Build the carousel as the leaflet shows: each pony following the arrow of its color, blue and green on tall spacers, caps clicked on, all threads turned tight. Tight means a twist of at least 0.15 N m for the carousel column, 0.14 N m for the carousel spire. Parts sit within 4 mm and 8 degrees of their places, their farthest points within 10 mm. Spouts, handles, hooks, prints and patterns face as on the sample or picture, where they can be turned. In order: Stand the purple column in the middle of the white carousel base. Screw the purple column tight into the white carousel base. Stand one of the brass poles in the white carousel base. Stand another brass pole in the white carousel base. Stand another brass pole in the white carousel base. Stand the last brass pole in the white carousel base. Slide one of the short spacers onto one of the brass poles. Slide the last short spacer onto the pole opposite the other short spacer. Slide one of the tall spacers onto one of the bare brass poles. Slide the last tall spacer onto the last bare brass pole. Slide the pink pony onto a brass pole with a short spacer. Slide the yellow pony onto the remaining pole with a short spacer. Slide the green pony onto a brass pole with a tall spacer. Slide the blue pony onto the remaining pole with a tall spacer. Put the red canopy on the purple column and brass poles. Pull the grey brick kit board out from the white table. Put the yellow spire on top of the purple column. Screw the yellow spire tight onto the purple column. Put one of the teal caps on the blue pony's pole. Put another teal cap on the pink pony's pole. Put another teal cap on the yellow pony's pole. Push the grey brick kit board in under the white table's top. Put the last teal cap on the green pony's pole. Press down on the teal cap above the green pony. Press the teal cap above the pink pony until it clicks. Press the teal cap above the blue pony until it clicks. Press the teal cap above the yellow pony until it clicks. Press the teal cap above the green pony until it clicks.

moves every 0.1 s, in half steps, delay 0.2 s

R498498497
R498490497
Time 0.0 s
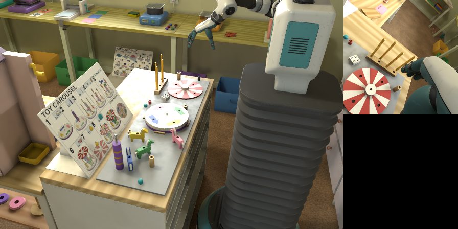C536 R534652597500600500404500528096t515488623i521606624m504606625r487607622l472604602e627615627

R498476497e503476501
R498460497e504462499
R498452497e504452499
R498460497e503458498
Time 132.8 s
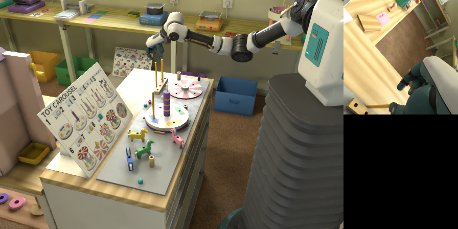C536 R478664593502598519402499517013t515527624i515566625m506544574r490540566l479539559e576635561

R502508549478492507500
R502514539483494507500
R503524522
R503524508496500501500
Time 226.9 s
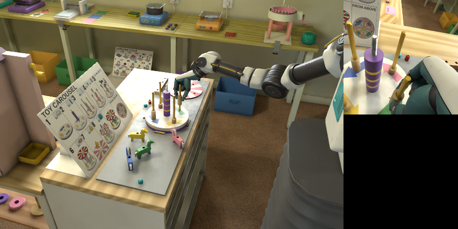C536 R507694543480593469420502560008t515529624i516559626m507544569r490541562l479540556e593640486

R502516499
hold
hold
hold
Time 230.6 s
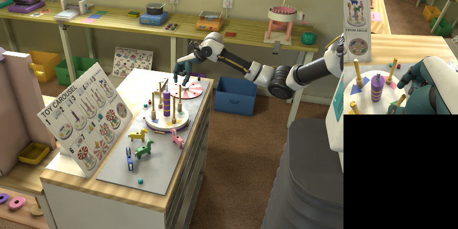C536 R507667535475593473437506578018t515524625i516570626m506544574r490540566l479540559e600644485

R503498457497536495500
R502496456497536495500
R502496456497538495500
R500496454496538493500
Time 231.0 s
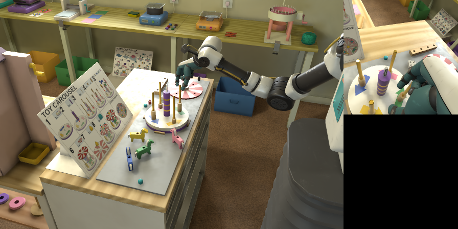C536 R507668527472593477461510591018t515524625i516570626m506544574r490540566l479540559e596650475

R500496454496538493500
R500496457496538493500
R500498457496536493500
R502498456496536493500
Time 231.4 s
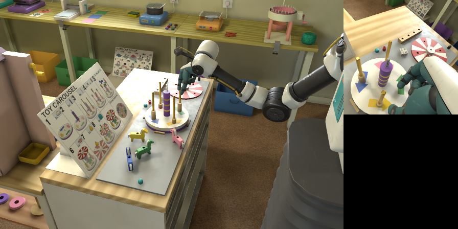C536 R507667518470594483488515598018t515524625i516570626m506544574r490540566l479540559e588653464

R502496456498538494500
R502496456498538494500
R500496454496538493500
R502496456496538493500
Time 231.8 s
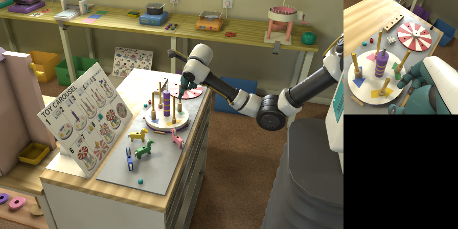C536 R507668510470595489516517597018t515524625i516570626m506544574r490540566l479540559e580653453

R502498456496538493500
R500498457497538495500
R500500457497536495500
R502518456497536495500
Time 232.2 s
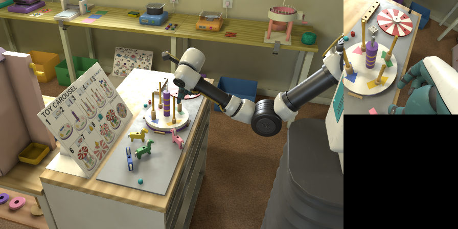C536 R507668501472596494543518588018t515524625i516570626m506544574r490540566l479540559e573650445

R502540456496538493500
R500568457496536493500
R499588460497534495500
R503596464497530495500
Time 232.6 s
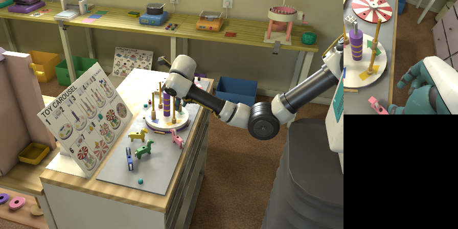C536 R507674492475597498566518573018t515523625i516570626m506544574r490540566l479540559e570649439

R503592472498526497500
R501572480497516499500
R502550489
R502524496500502500500
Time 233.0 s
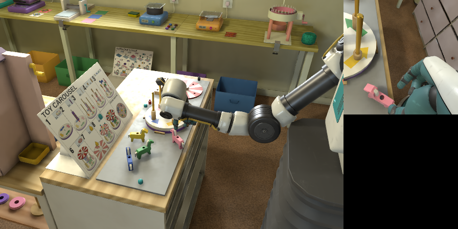C536 R507694486478598502580517558018t515523625i516570626m506544574r490540566l479540559e570649436

R502506499
hold
R501496497
hold
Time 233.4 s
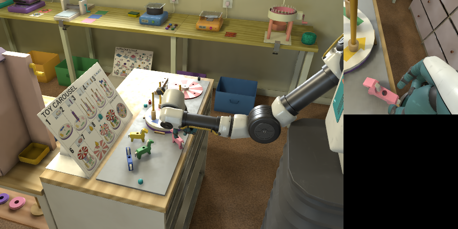C536 R507699486478598502581517556018t515523625i516570626m506544574r490540566l479540559e570649436

hold
hold
R502498499
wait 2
R501496497
hold
R501506497
R502522496
R503534498
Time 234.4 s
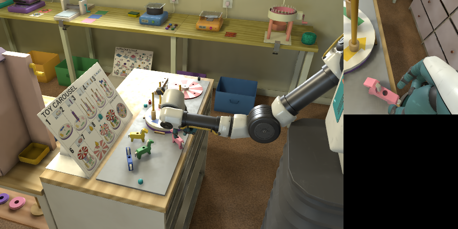C536 R507699486478598502581517556018t515523625i516570626m506544574r490540566l479540559e570649436

R503536498
R503526498
R502512496
hold
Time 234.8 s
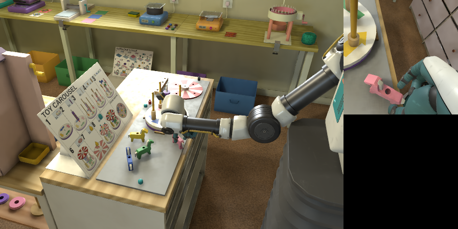C536 R508706485478598502581517556018t515523625i516570626m506544574r490540566l479540559e570649437

hold
hold
Rt500506500i500493500
hold
Rt500506500i500493500
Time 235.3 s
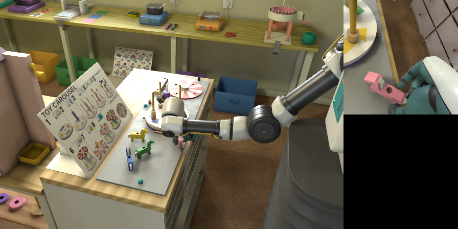C536 R508708485478598502581517556017t515524625i516569626m506544574r490540566l479540559e570649437

Rt500505500i500492500
Rt499505500i500493500
Rt499503499
Rt500506498i501493497
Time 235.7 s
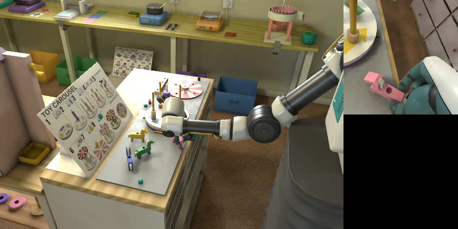C536 R508707485478598502581517556007t515530625i515561627m506544574r490540566l479540559e570649437

Rt501512496i502488495m500500497r500500498l500500498
Rt502516495i503485494r500500497
Rm500500497l501500497
Rm500500497r500500497
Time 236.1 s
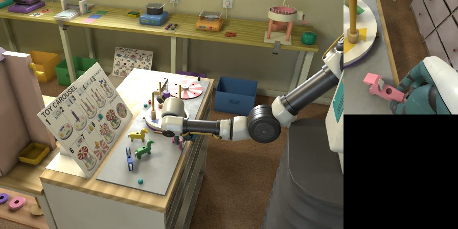C536 R508708485478598502581517556005t515531624i516559626m506544572r490540564l478540558e570649437

Ri502485495m500500497r500500497l501501498
Rm500500497l500501498
Rm500500497r500500497l500500498
Rm500500497l500500498
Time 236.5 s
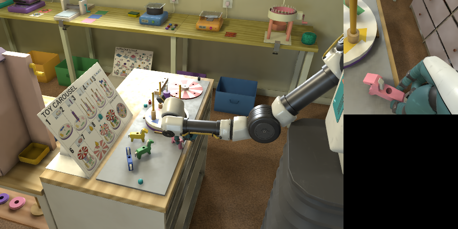C536 R508707485478598502581517556005t515532624i516559626m506544569r490540561l479540555e570649437

R502490499m500500497r500501497l500501498
R502476499
R502468499m500500497l500501498
R501466497m500501498r499501499
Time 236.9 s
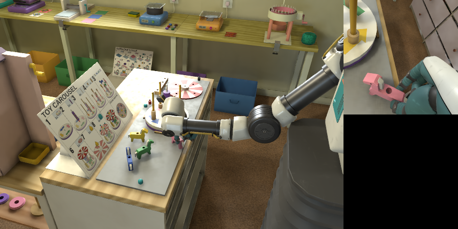C536 R508706486478598502581517556005t515532624i516559626m506544565r490541558l478541552e570649437

R501474497
hold
Rt503514495m500500499r500502499
hold
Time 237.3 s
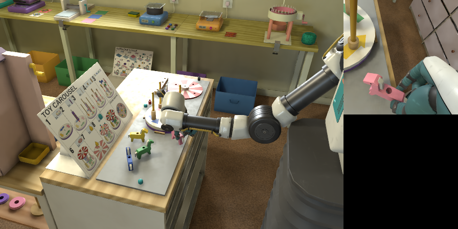C536 R508701485478598501581517556005t515532624i516559626m506545563r490541557l478542551e570649436

hold
B499499502
B498493507
B497485516
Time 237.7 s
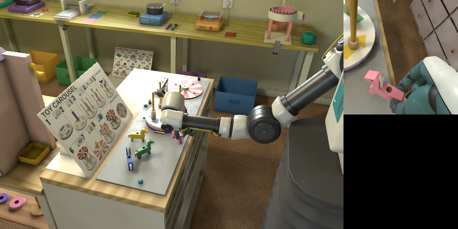C536 R508701485478598501581517556005t516532624i516559626m506545562r490543556l478542551e570649436

B495476525
B494469532
B493462537
Rt501513496i502484494 B492457543
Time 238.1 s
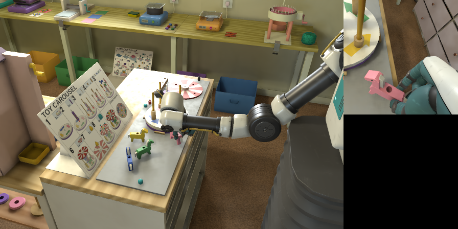C536 R506701486478598500577517562005t516532624i516559626m506545562r490543556l478542551e572649442

B491454547
B491452549
B492451550
B492452549
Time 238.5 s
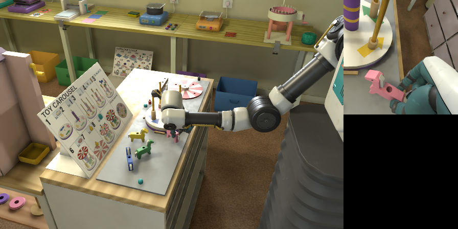C536 R502701489478598497568517571005t516532624i516559626m506545562r490543556l478542551e573649453

B492455547
B492459542
B493463538
B494470531
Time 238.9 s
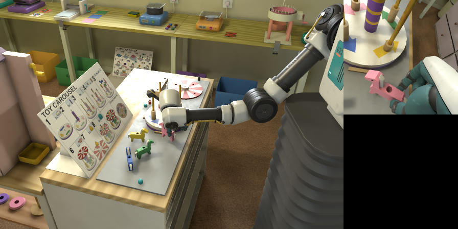C536 R498701491479598494558517580005t516532624i516559626m506545562r490543556l478542551e573649465

B495477524
B497485515
B499493507
hold
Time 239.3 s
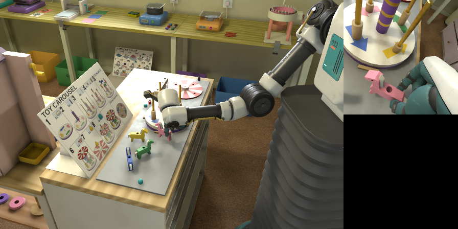C536 R495701492479598493552517584005t516532624i516559626m506545562r490543556l478542551e572649471

hold
hold
Rt500513497
hold
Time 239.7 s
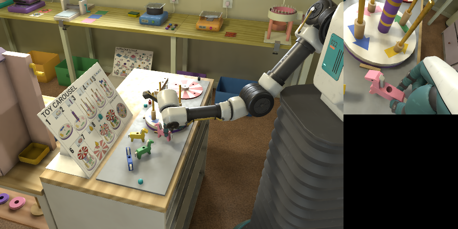C536 R495701491479598493551517584005t516532624i516559626m506545562r490543556l478542551e572649471

hold
hold
hold
hold
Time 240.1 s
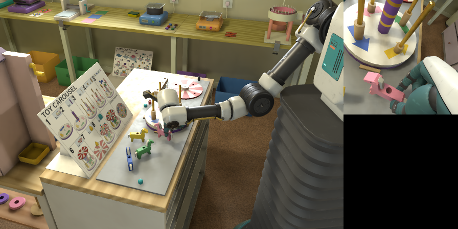C536 R495701492479598493551517584005t515531624i516559626m506545562r490543556l478542551e572649472

hold
R497478509500494500500
R490458524500488500500
R481436537503482501500
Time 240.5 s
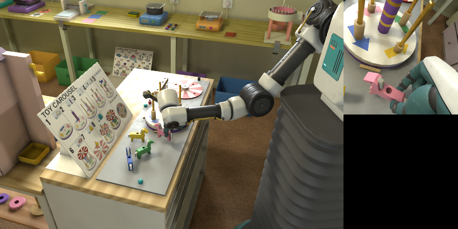C536 R495700492480598492550517585005t515531624i516559626m506545562r490543556l478542551e572649472

R477422544503478501500
R474412551503476501500
R472408552503474501500
R472408552503474501500
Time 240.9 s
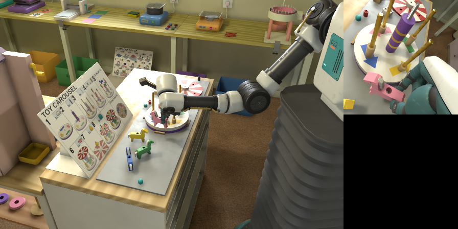C536 R490685501481598490537516592005t515531624i516559626m506545562r490543556l478542551e569648477

R474410554502474499500t501515495
R475412560503470501500
R480418567503468501500
R490436572503466501500
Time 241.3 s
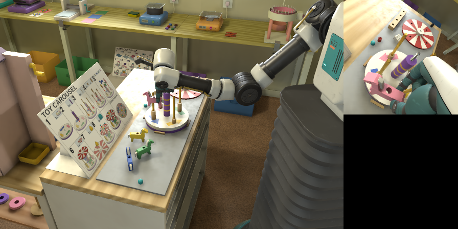C536 R484667513483598488518515597005t515532624i516559626m506545562r490543556l478542551e563643486

R498450576503464501500
R509472578503462501500
R516486578503462501500
R522500579503464501500
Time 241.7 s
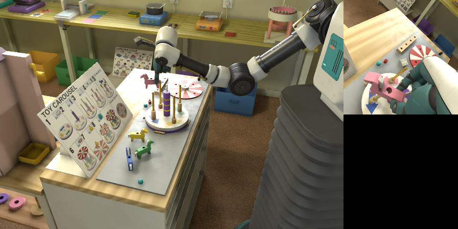C536 R483657529486598486492513599005t515532624i516559626m506545562r490543556l478542551e563642500

R525508580502464503500
R525520573501466502500
R522528562503472501500
R516536538503482501500
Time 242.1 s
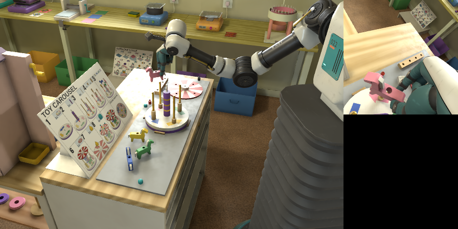C536 R487660546490598484466512593005t515532624i516559626m506545562r490543556l478542551e573644519

R507536514
R503522501500498500500
hold
hold
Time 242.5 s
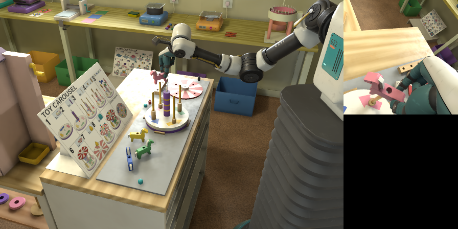C536 R489667551492598484458511590005t515532624i516559626m506545562r490543556l478542551e579646525

hold
hold
hold
R502496499
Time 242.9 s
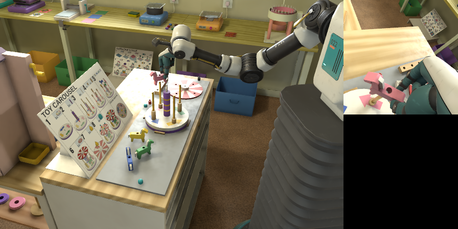C536 R489667551492598484458511590005t515532624i516559626m506545562r490543556l478542551e579645525

hold
R502496499
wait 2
R502500499502496503500t502514496
R502506499502494506500
R504512499501494504500
R504514499
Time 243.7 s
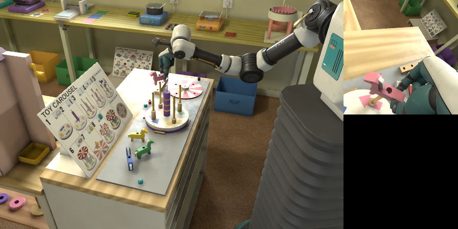C536 R489668552491598485457510590005t515532624i516559626m506545562r490543556l478542551e581646526

R502514499
R501514497
hold
hold
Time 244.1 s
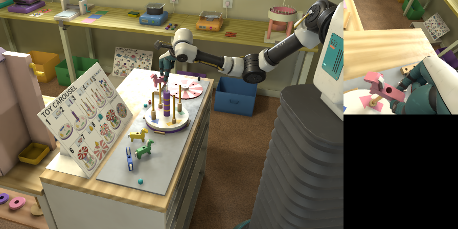C536 R489671552489598484455509589005t516532624i516559626m506545562r490543556l478542551e582647526

hold
R502518499501498502500
R502540499
R503562498500498500500
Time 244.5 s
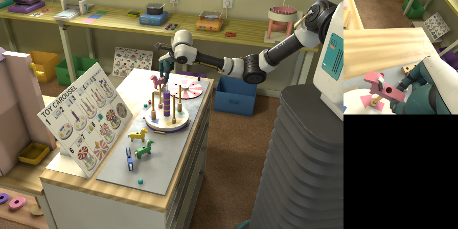C536 R489672552489598484455509589005t516532624i516559626m506545562r490543556l478542551e583647525

R501570497
R502578496
R502578496
R503562498501498502500
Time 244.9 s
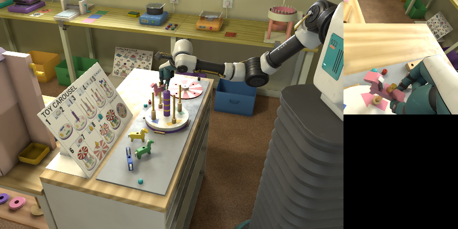C536 R489686552490598484454509588005t516532624i516559626m506545562r490543556l478542551e585651522

R502544499
R502520499
hold
hold
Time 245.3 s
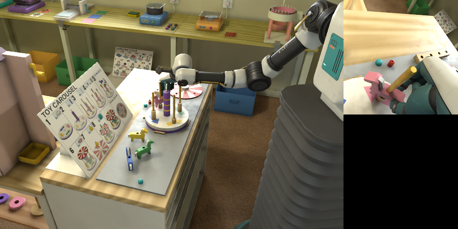C536 R489699552489598484453509588005t516532624i516559626m506545562r490543556l478542551e586652519

hold
Rt500511497i502488496
Rt500504499i501496499
Rt500499500i500501500
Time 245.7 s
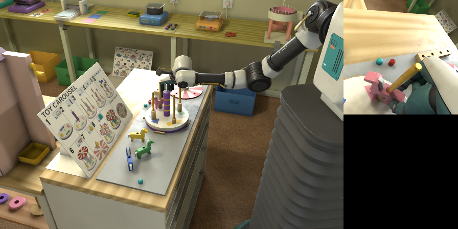C536 R489699552489598484453509588005t516532624i516559626m506545562r490543556l478542551e586652519

Rt500497500i499503500
Rt500495500i499505500
Rt500492500i499509499m500499505r500498503l500500503
Rt500496500i500507499m500499504r500498506l500499503
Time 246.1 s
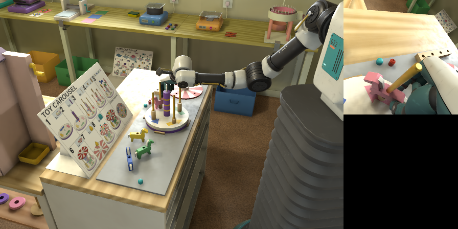C536 R489699552489598484453509588010t515529624i515562626m506545562r490543556l478542551e586652519

Rt500499500m500499508r500499504l501498506
R502494499i500501500m500500505r500500502l500499503
R502482499i500499500m500500503r500500502l500500503
R502466499m500500502l500500502
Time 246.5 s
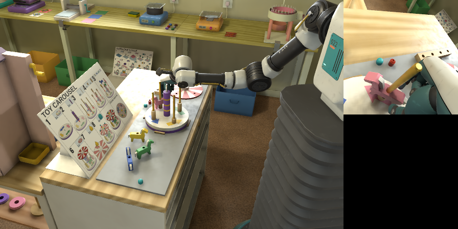C536 R489699552489598484453509588017t515525624i515569625m506543570r490541561l478540556e586652519

R502460499i500499500m500500502r500500502
R502464499r500500502
R502476499m500500502r500500502l500500501
Rm500500502r500500502
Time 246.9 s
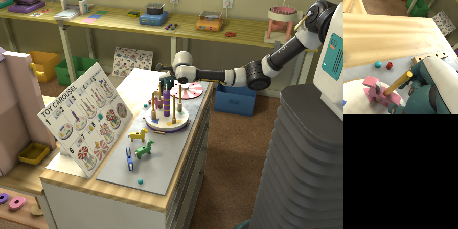C536 R489692552489598484453509588016t515525624i515569625m507543572r490541563l478540558e586651521

hold
Rr500499501
R503492498t500499500i500501500r500499501l501499501
R503472498
R502448499
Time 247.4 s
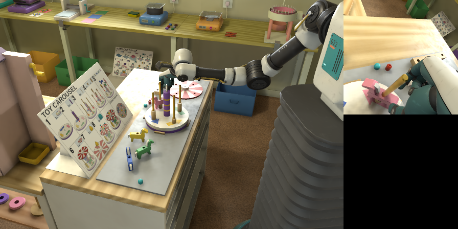C536 R489691552489598484453509588016t515525624i515569625m507543574r490540566l478540559e586651521

R502418499
R499396496500502500500
R496388483500504500500
R490396468501508502500
